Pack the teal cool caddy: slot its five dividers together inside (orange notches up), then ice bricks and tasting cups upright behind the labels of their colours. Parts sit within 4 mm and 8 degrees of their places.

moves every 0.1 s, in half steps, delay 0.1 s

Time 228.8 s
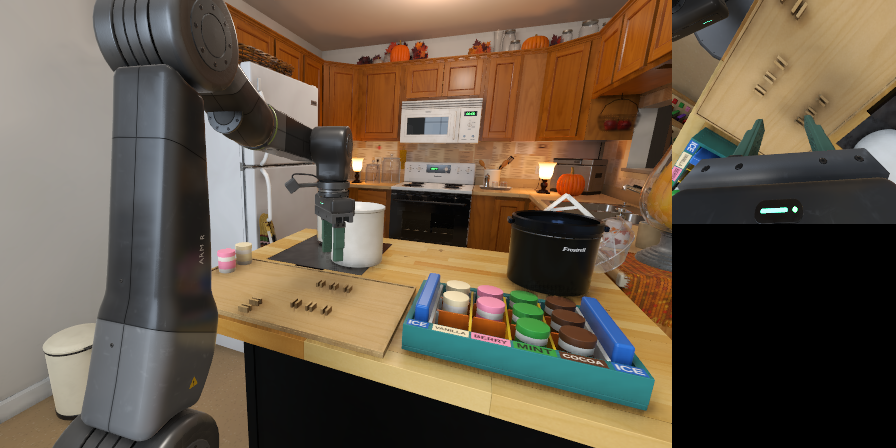C512 R495555423501600500464500593057e457472342

R406500555
R407498554
R407498554
R408498555
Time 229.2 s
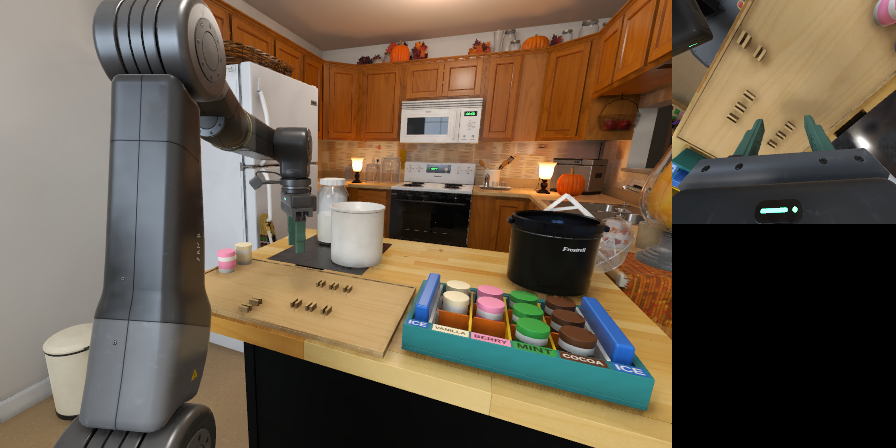C512 R471555437500600500464500593057e451474349

R407498554
R407498554
R407498554
R407498554
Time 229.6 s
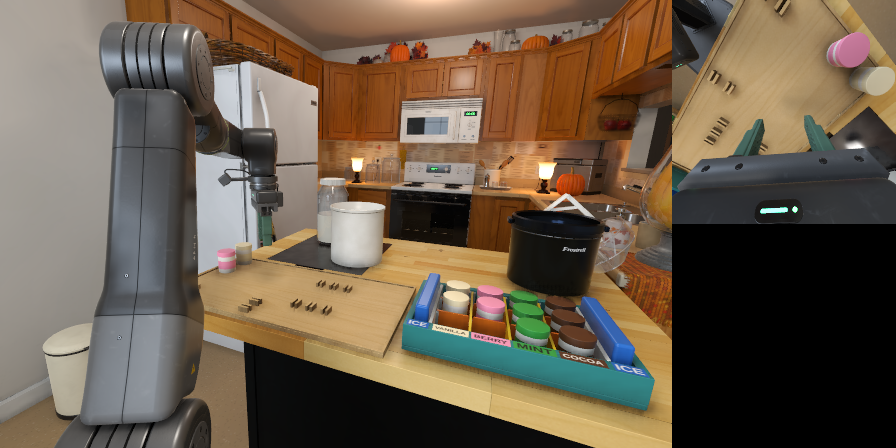C512 R453555448500600500464500593057e447476356

R407502554
R410506554
R420514547
R435520538
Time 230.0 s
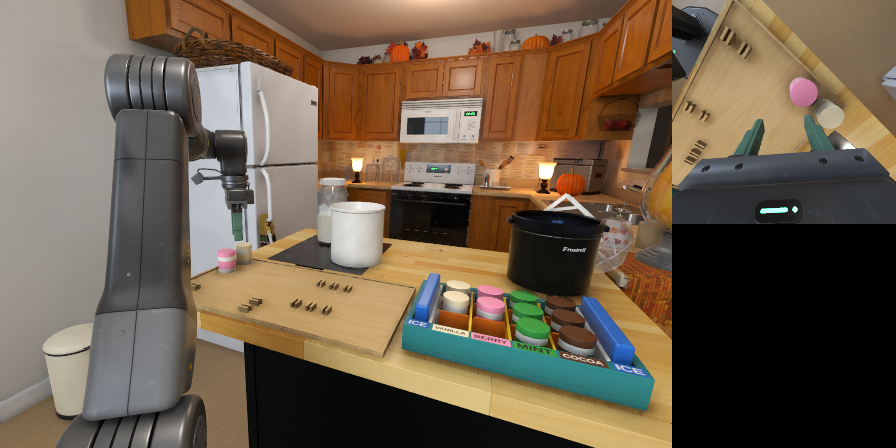C512 R432556461500600500464500593057e439482368

R459522523
R480520510
R496512502500500500500
hold
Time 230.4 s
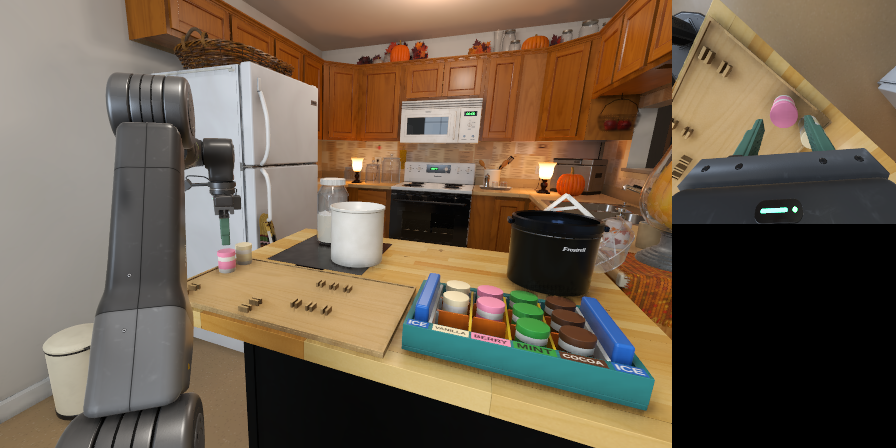C512 R424561466500600500464500593057e434486374

hold
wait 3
R504498495
hold
hold
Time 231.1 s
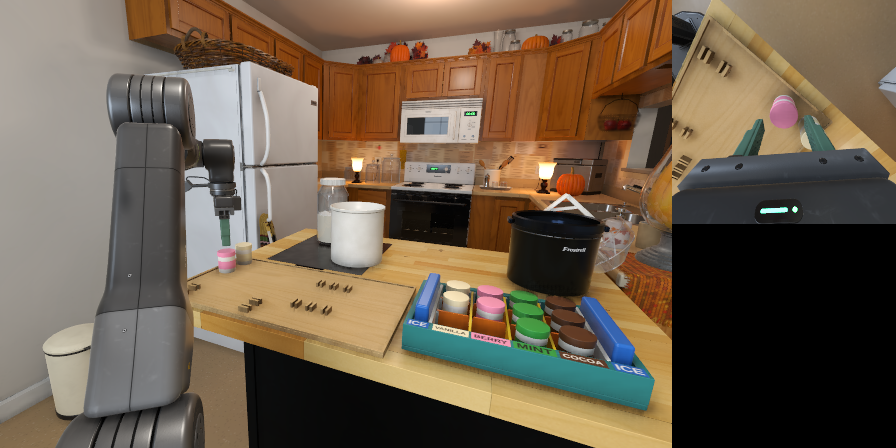C512 R425561465500600500464500593057e434486374

R501500498
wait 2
R500506497
R498516499
R497528500
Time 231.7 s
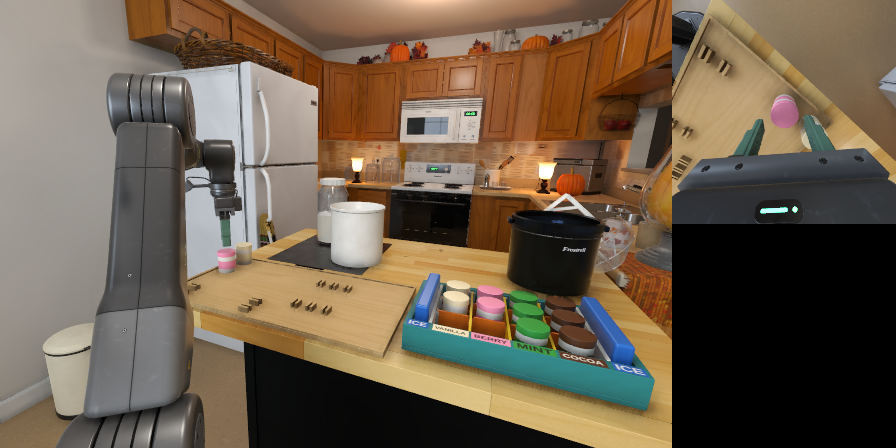C512 R425562465500600500464500593057e434487374

R499538502
R500534500
R501522498
R500510497
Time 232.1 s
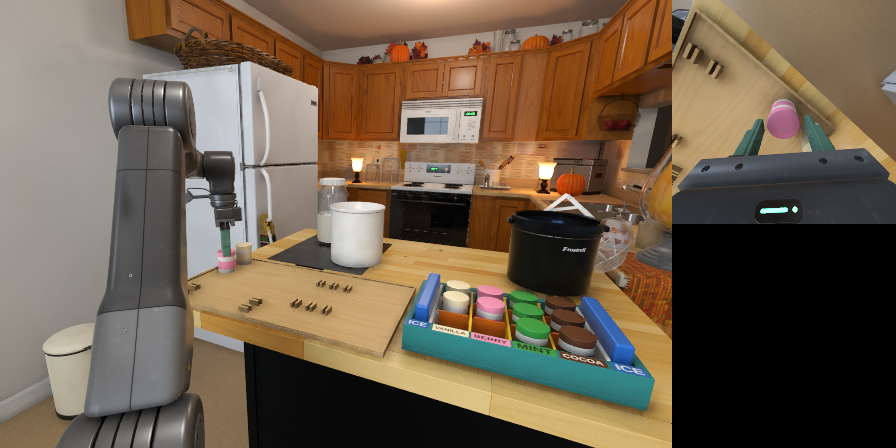C512 R424569466500600500464500593057e433488376

hold
R501500498
R501500498500500500486
hold
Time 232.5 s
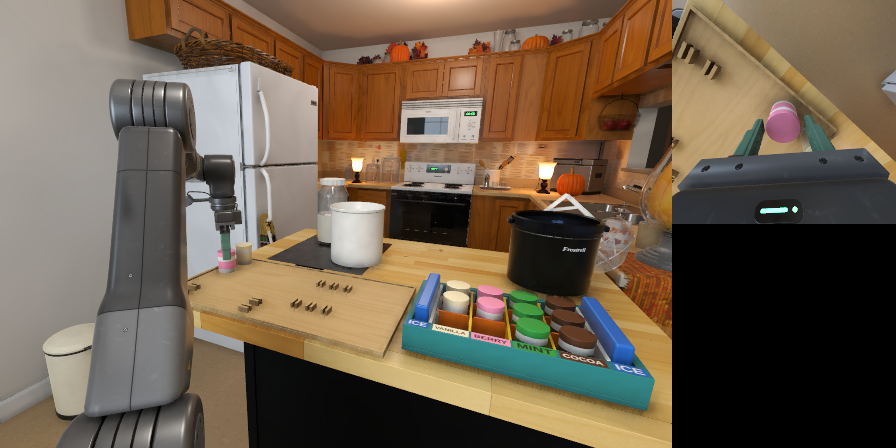C512 R424571466500600500464500593057e433488376

hold
hold
hold
hold
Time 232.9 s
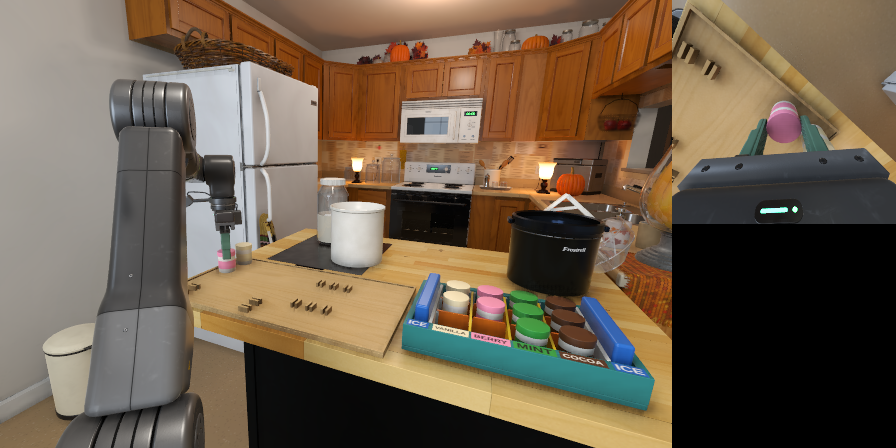C512 R424571466500600500464500593046e433488376

hold
R501498498500500500497
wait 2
R501486498
R500470497
R500448497
R502428497
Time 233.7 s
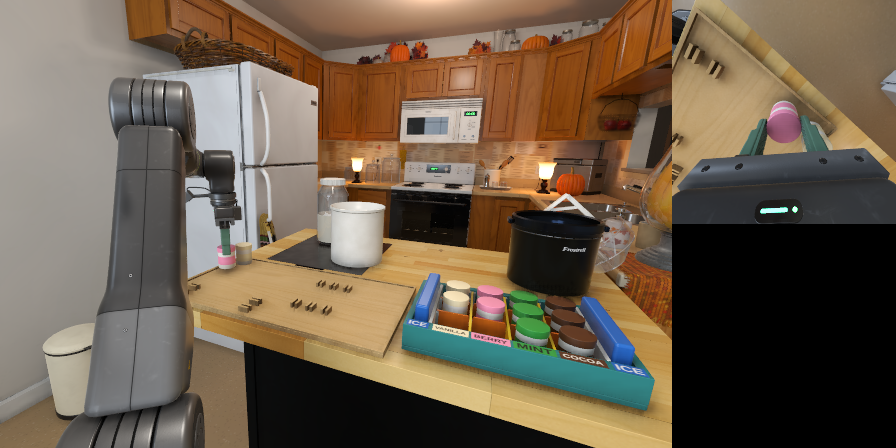C512 R424564466500600500464500593046e434487375

R511412493
R522408485
R550434466
R577464451
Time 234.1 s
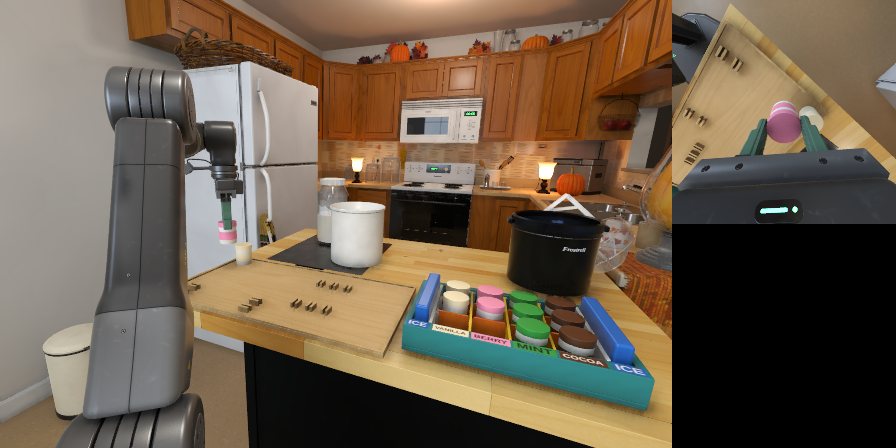C512 R430547462500600500464500593046e437483369

R589484442
R590494441
R591498442500500500500
R591498442
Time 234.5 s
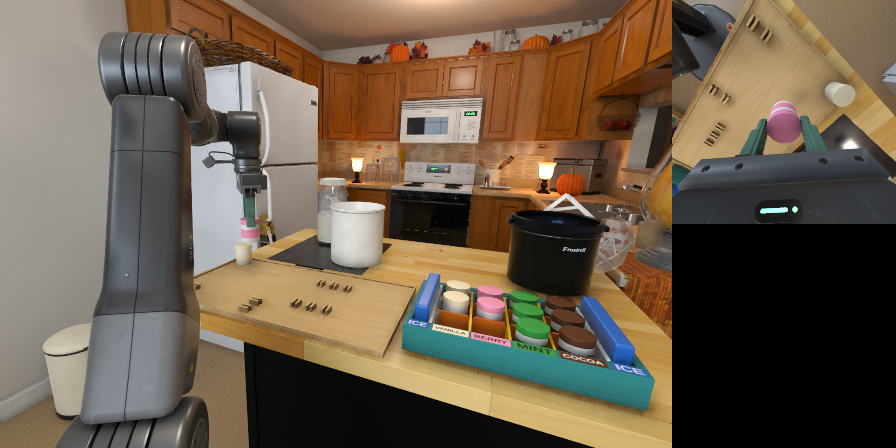C512 R450545450500600501464499593046e445477357

R593498440
R591498439
R590498441
R591498442
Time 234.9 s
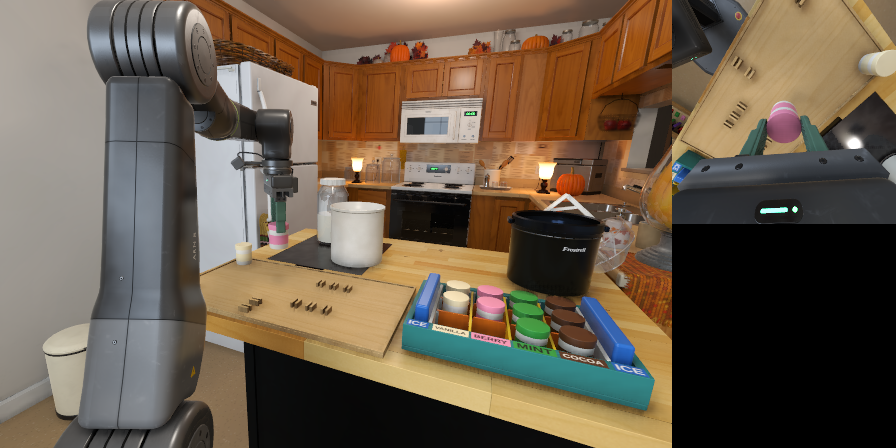C512 R468545438500600501464499593046e450474349

R591498442
R591498442
R591500442
R591498442
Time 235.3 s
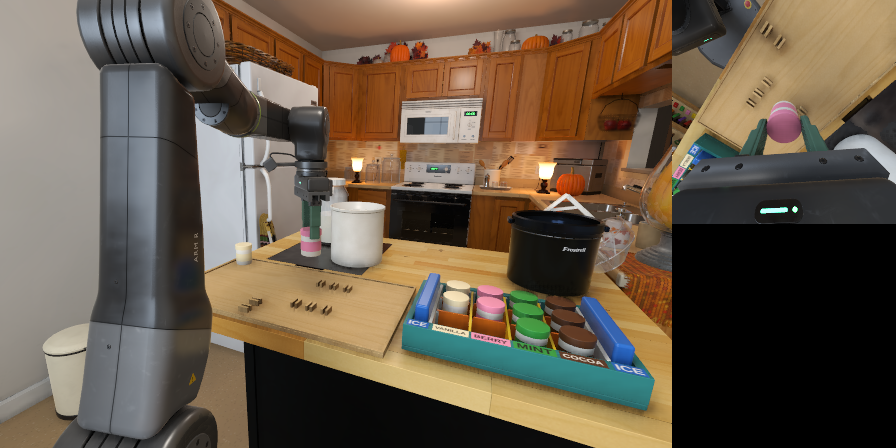C512 R488545425500600501464499593046e454472341

R590498441
R590498441
R591500442
R591500442
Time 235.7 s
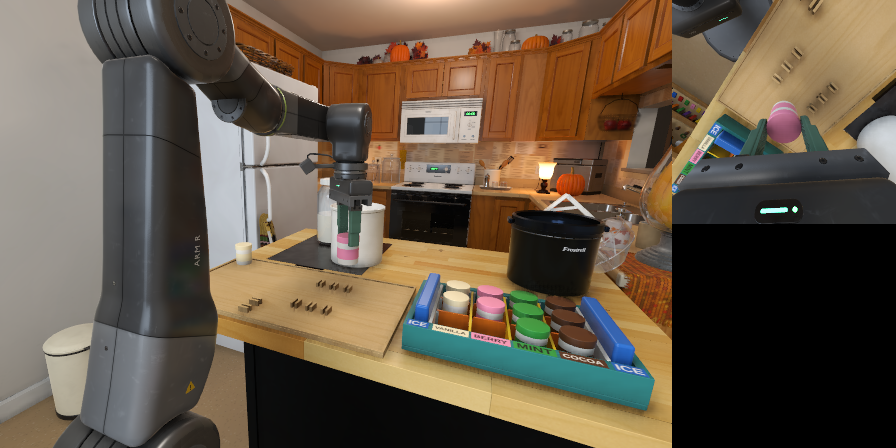C512 R508545413500600501464499593046e458471336

R591498442
R591498442
R591500442
R590500444
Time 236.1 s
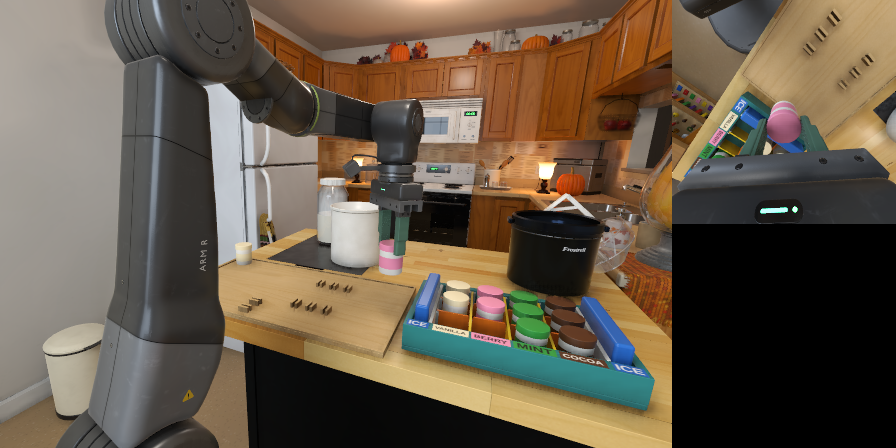C512 R531545398500600500464499593046e464472336

R589498442
R590498441
R591502442
R587506444
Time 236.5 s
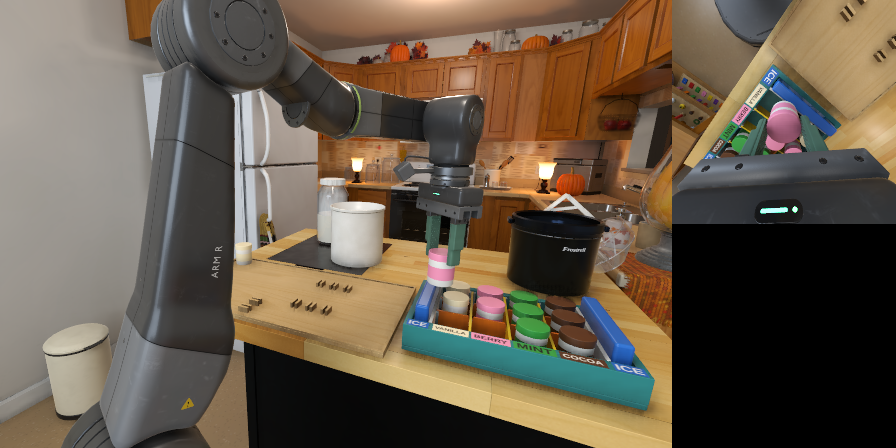C512 R549545387500600500464499593046e470473337

R577514451
R562520460
R538524474
R516520487
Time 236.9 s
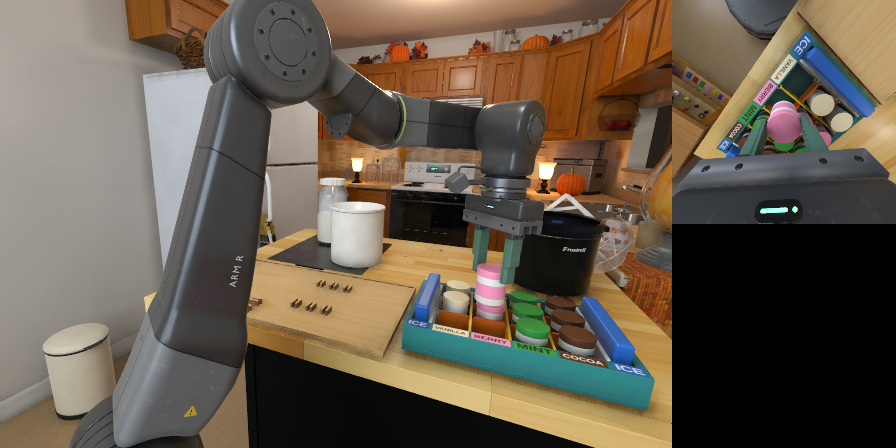C512 R566550377500600500464500593046e482476340

R502510497
hold
R497500500
hold
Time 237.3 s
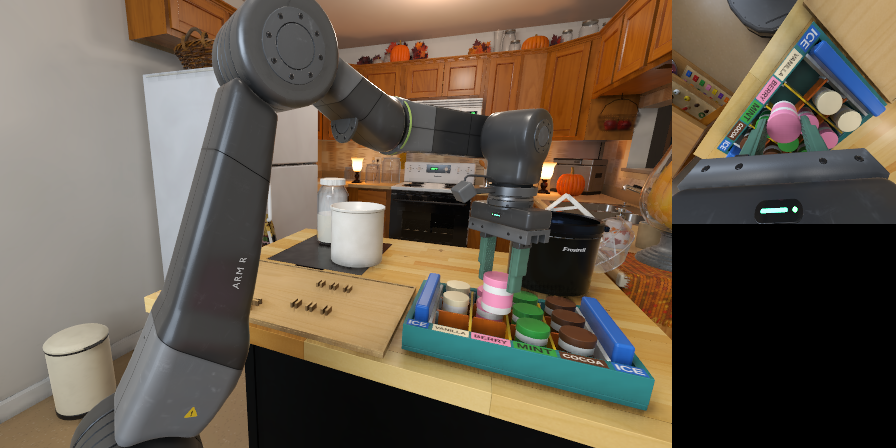C512 R566552376500600500464500593046e483476340

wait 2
R496498499
hold
R496498499
hold
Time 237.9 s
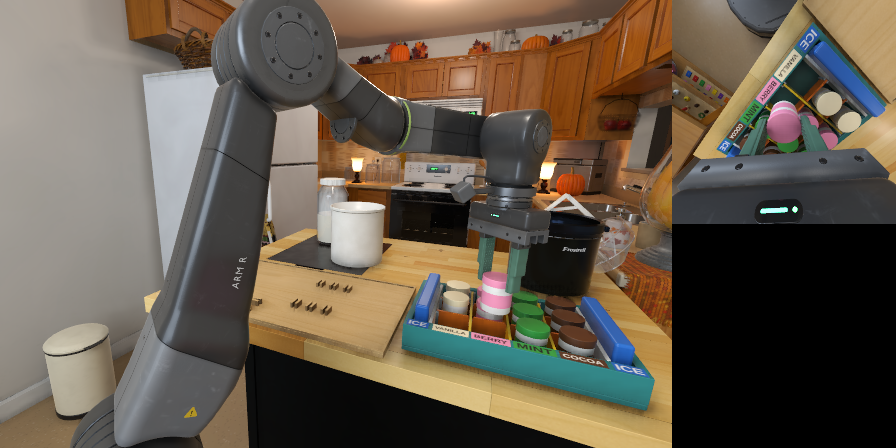C512 R566552376500600500464500593046e482476340

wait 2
R497508500
R496522499
R497544498
R498560499
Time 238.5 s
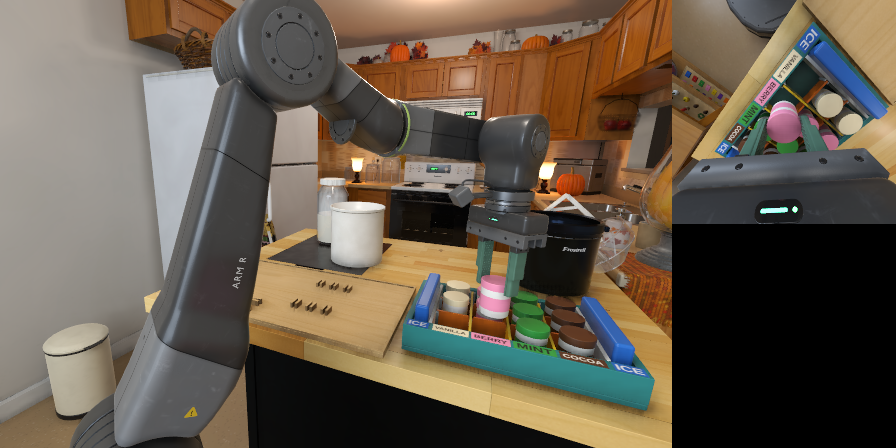C512 R566555376500600500464500593046e483477340

R498560499
R497546500
R498532499
R498520499500500500511
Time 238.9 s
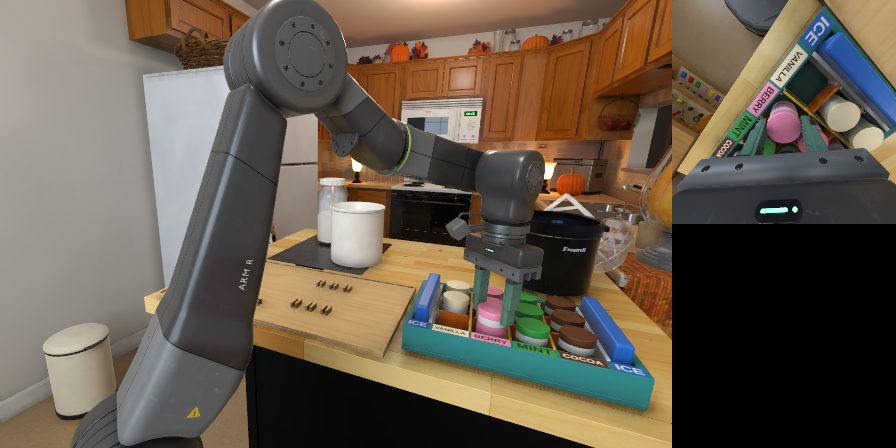C512 R566568376500600500464500593046e486478342

R497508498
hold
R498498499
hold
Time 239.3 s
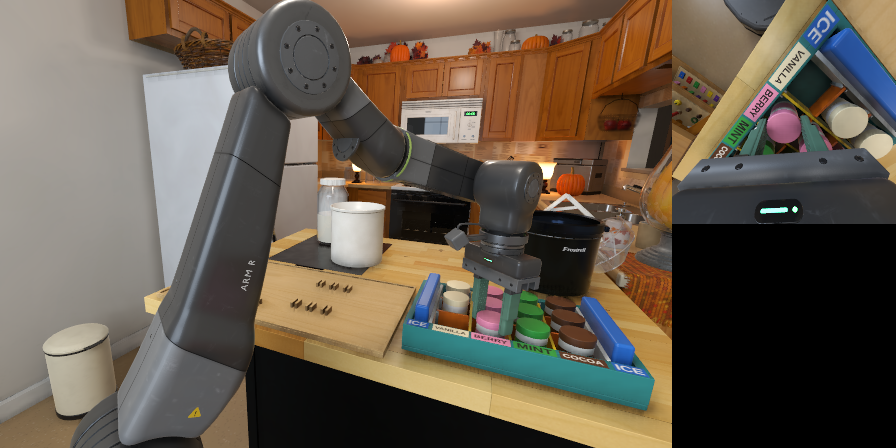C512 R565570376500600500464500593057e486478342

hold
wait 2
R498488499
R497472500
R491450505
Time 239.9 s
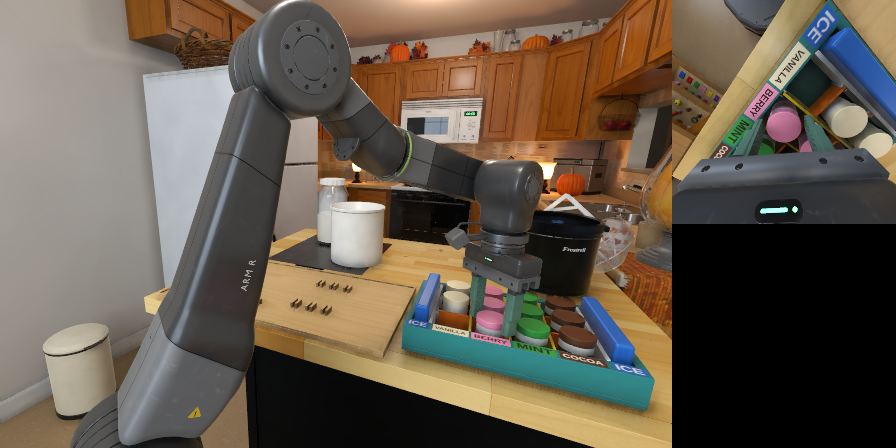C512 R566568376500600500464500593057e485478342

R479438514
R452448536
R426468556
R414484564
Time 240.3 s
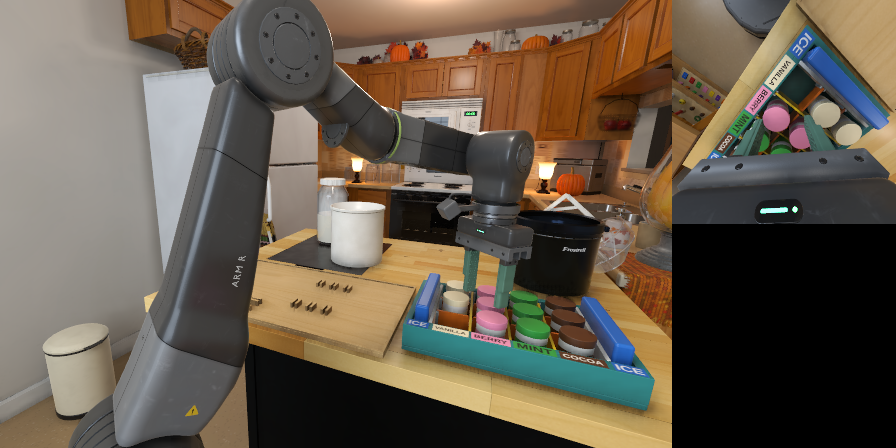C512 R558557382500600500464500593057e477475340

R412492566
R412496566
R412498566
R414498567
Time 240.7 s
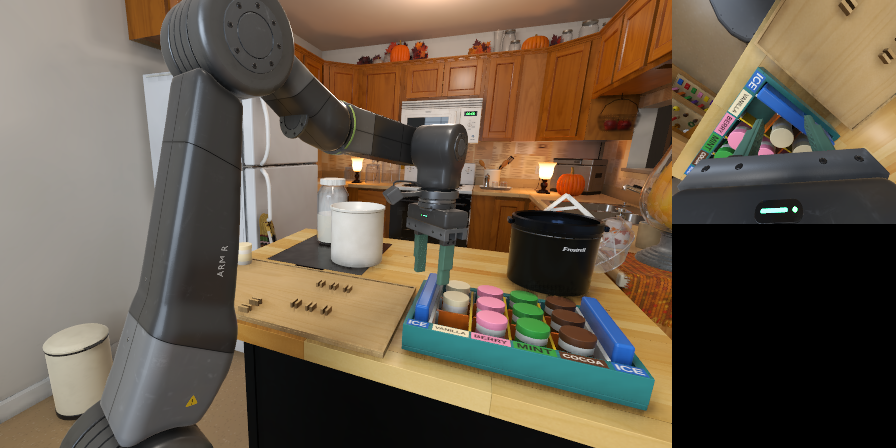C512 R539555397500600500464500593057e468473341

R414500567
R414498564
R414498564
R414498564
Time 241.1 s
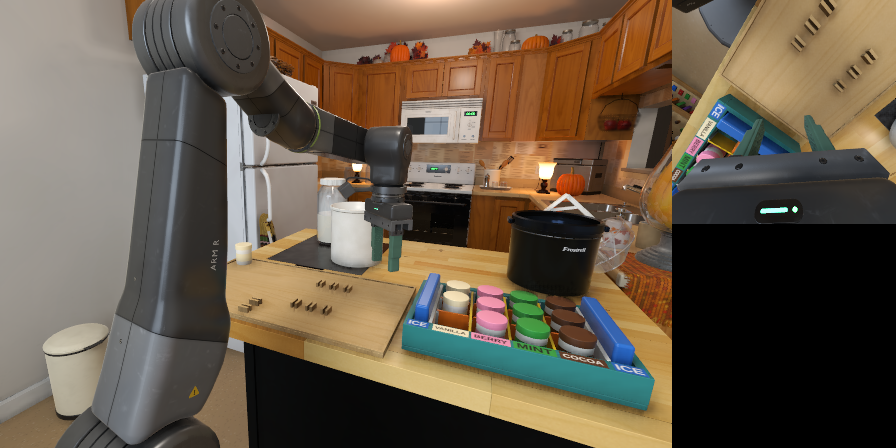C512 R522555411500600500464500593057e464473342

R414498567
R414498567
R414500564
R414498564
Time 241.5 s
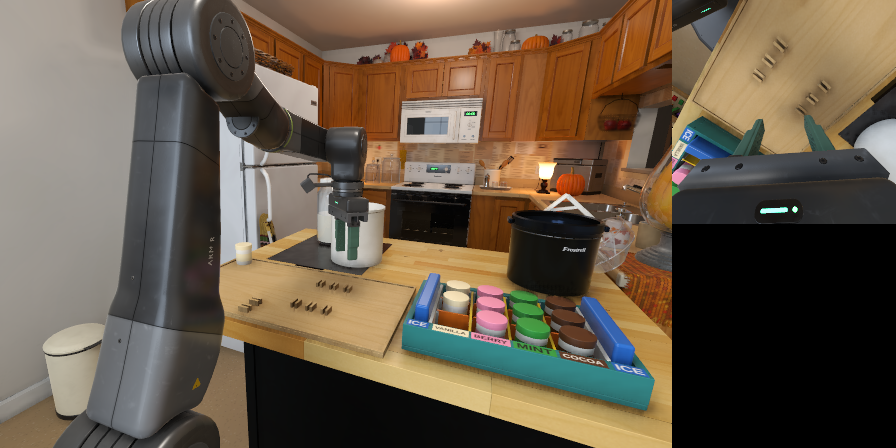C512 R503555426500600500464500593057e460474347

R415498566
R415498566
R414498564
R414498564
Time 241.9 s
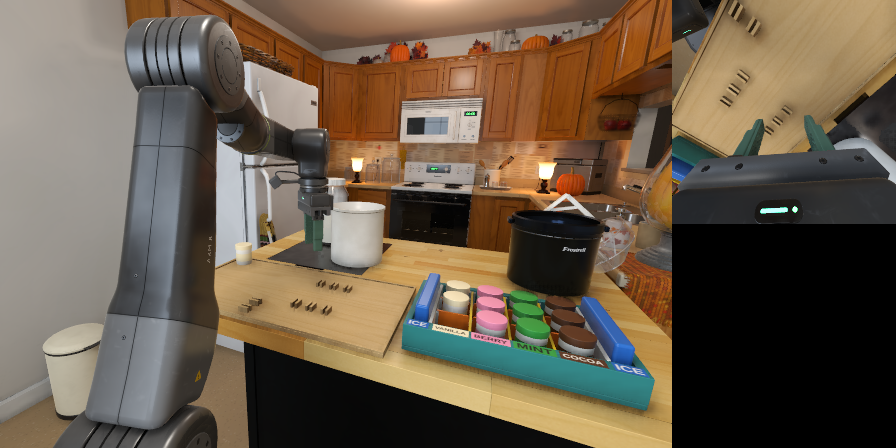C512 R481555443500600500464500593057e454477358

R417498564
R417498564
R415498566
R414498564
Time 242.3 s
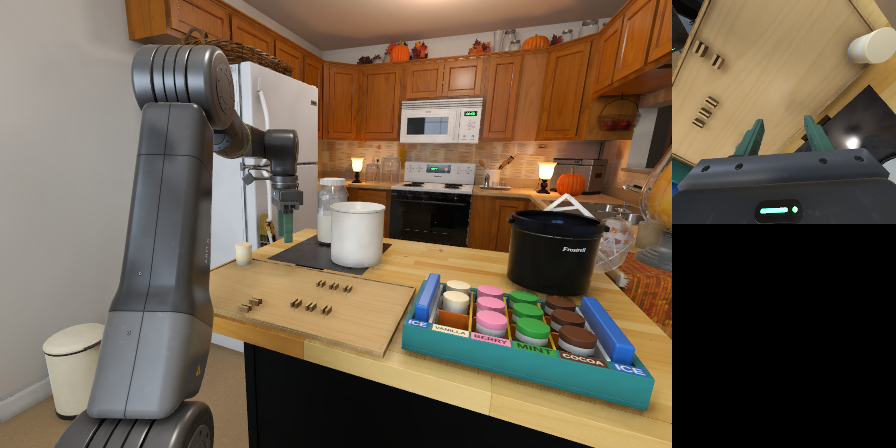C512 R465555456500600500464500593057e449480366

R414500564
R417502564
R418504563
R426512556
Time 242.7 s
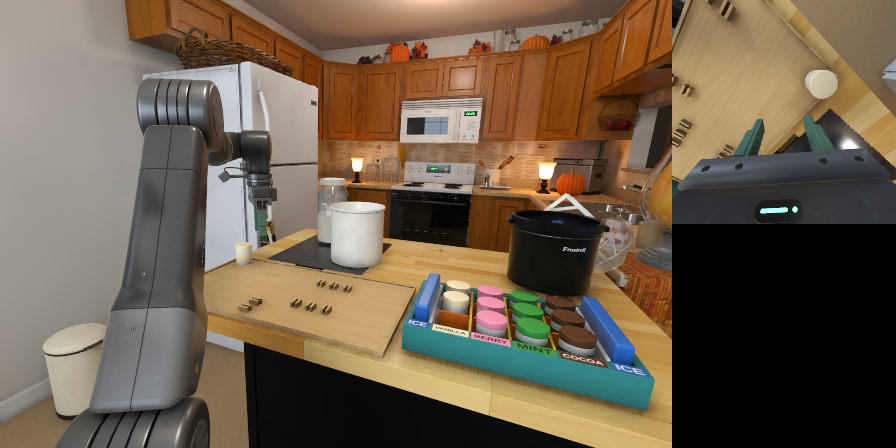C512 R443555473500600500464500593057e440491382

R439520546
R463524527
R484520510
R496510502
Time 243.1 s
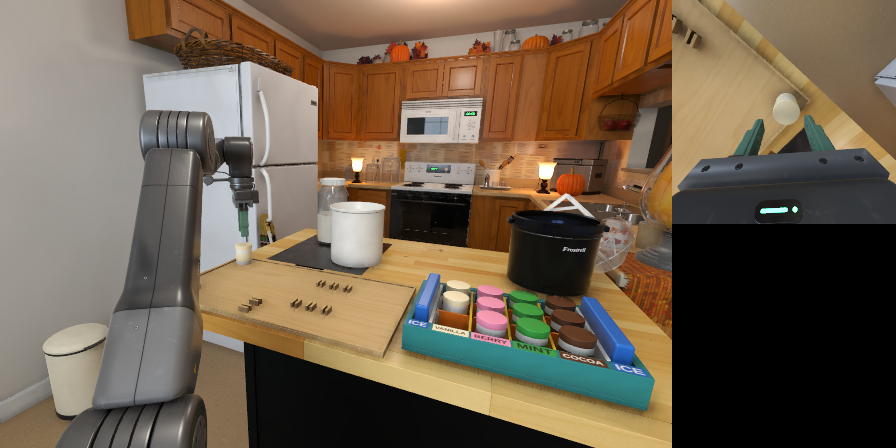C512 R432560482500600500464500593057e435497389

hold
hold
hold
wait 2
R504498495
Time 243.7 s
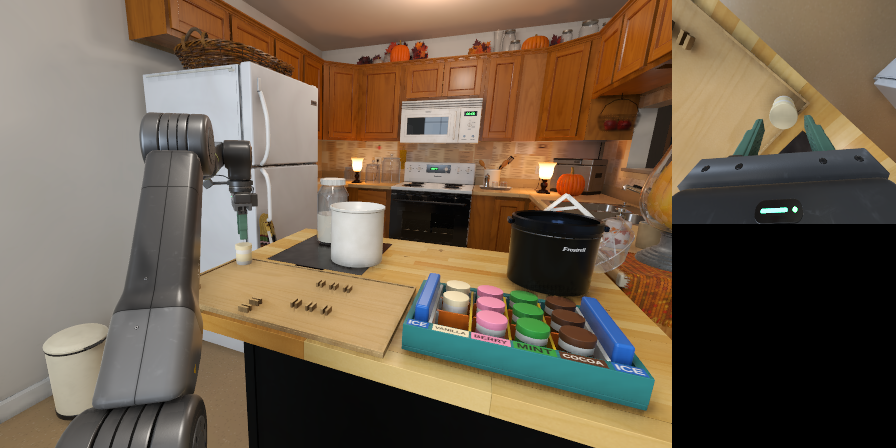C512 R431561482500600500464500593057e435497389

hold
hold
hold
R500508500
R500518500
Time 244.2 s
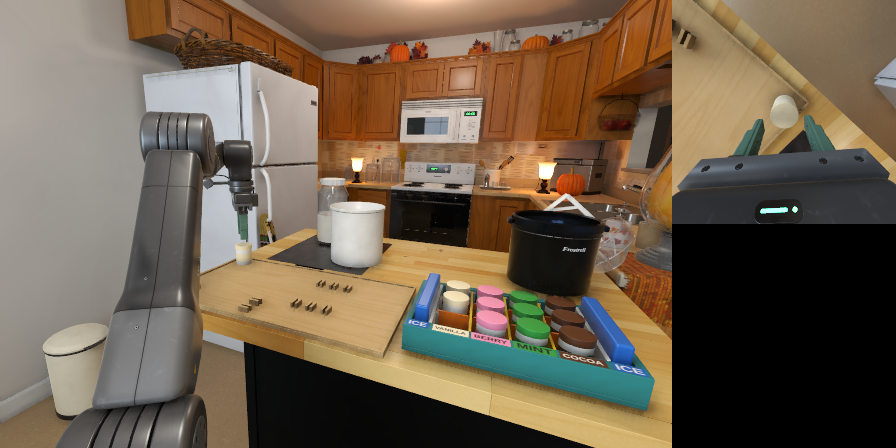C512 R432561482500600500464500593057e435497389

R501530498
R501536498
R501532498
R501522498
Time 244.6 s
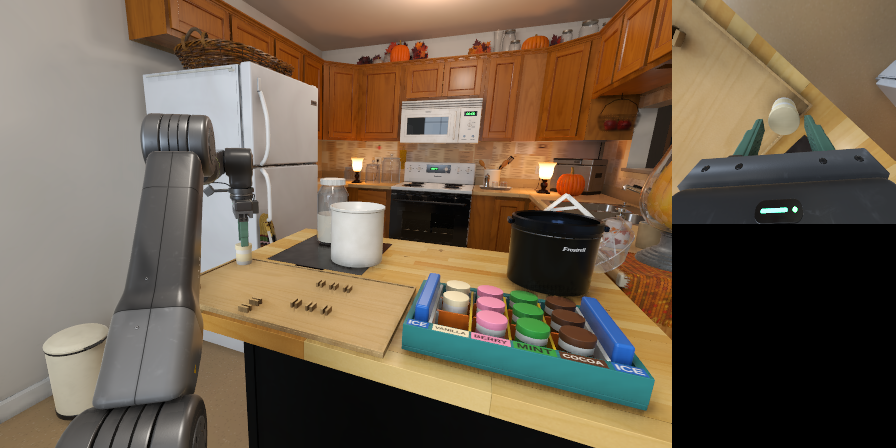C512 R432567482500600500464500593057e435498390

R500510497
R500502497
hold
R501498498500500500486
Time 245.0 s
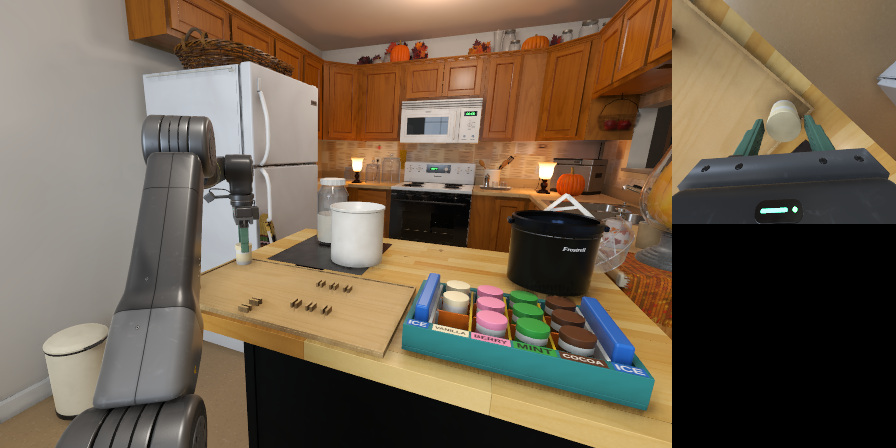C512 R432570482500600500464500593057e435498390

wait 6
R500498497500500500497
R500498497500500500497
hold
hold
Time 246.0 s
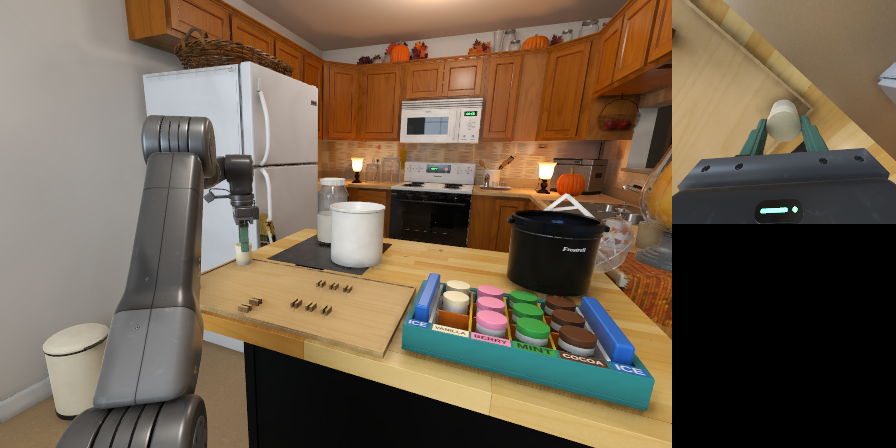C512 R432570482500600500464500593046e435498390

R500486497
R500472497500500500497
R501448498
R502426497
R507410491
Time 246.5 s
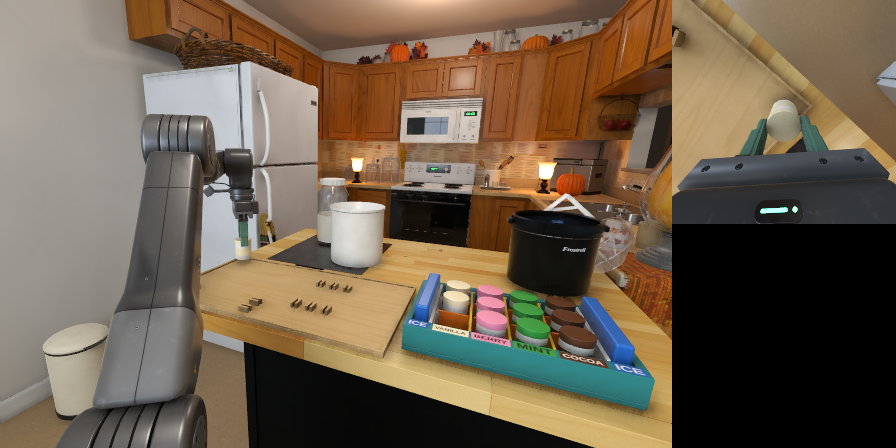C512 R432562482500600500464500593046e435497389

R519408482
R545432462
R570464440
R583484430
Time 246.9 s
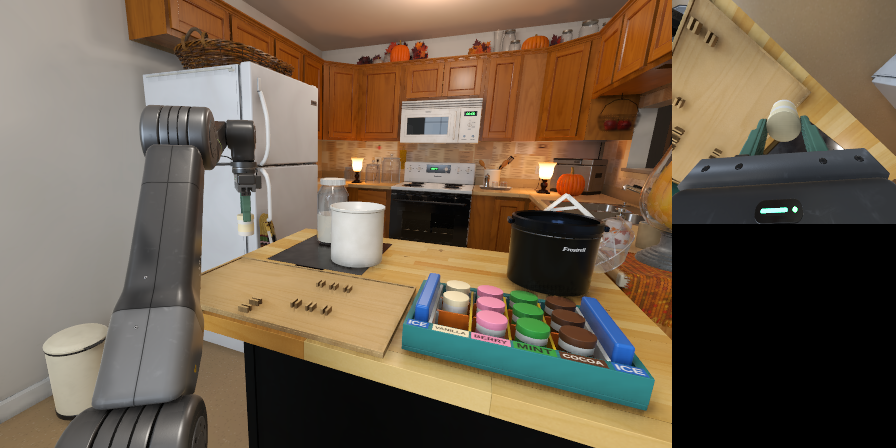C512 R437547478500600500464500593046e438493385

R584494429
R582498427
R581498429
R583498430
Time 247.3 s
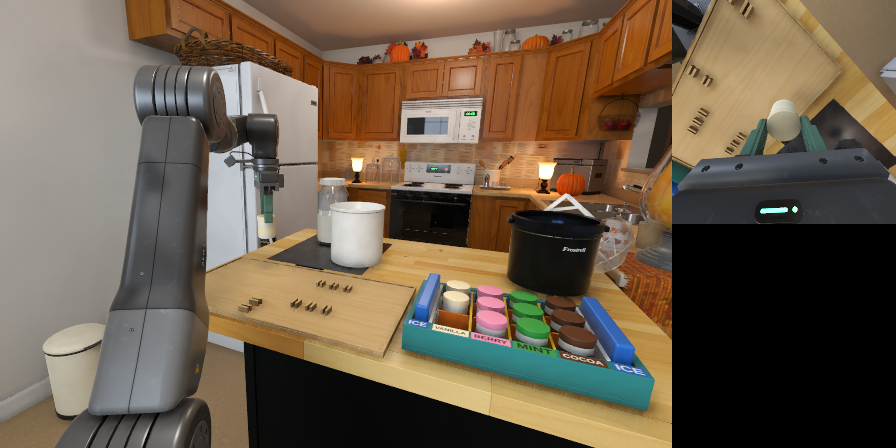C512 R458545461500600500464500593046e448481367

R584498429500500500497
R584498429500500500497
R583496430
R583498430
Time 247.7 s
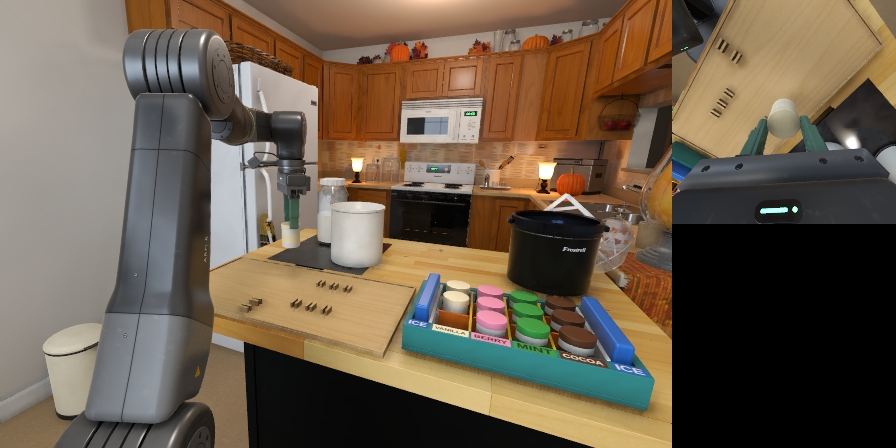C512 R476545445499600500464499593046e454476355

R583498430
R583498430
R582498427
R582498427
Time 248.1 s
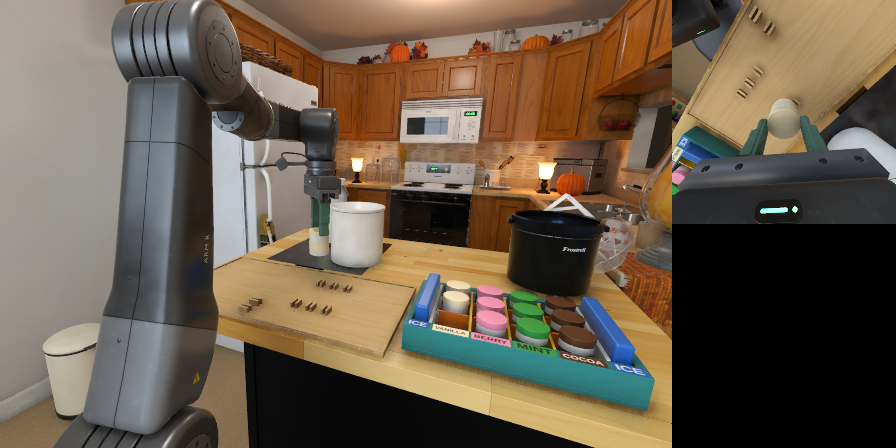C512 R495545430499600500464499593046e458473345

R583498430
R583498430
R583500430
R583498430
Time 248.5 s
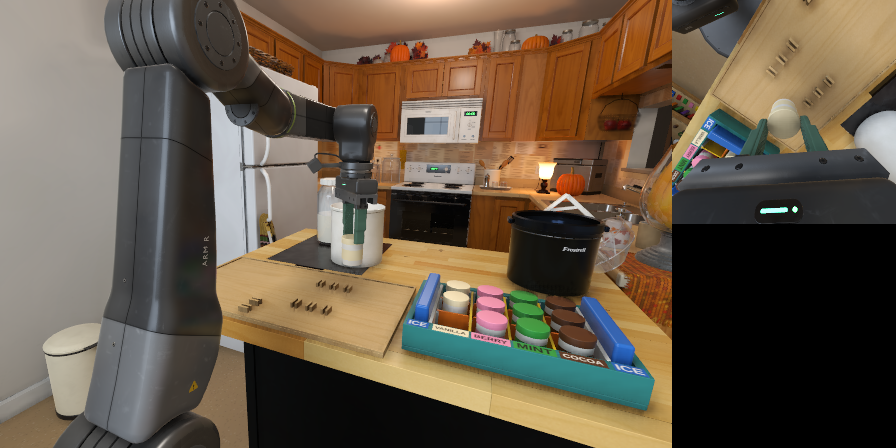C512 R511545416499600500464499593046e460472340

R583498430
R583498430
R583500430
R583502430
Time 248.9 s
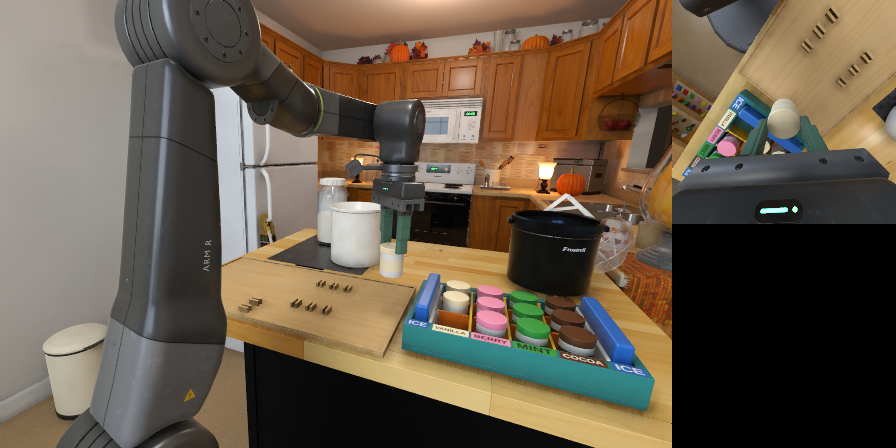C512 R532545399499600500464499593046e466472337

R580506433
R570514440
R557522450
R535524469
